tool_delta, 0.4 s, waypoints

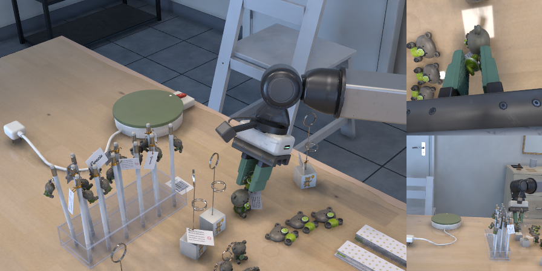R 75 682 887, -28 92 -29, -73 -1 69, 19. Camera 748, -1 55 84, 100 2 0

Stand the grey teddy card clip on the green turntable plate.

R511504471500500500497
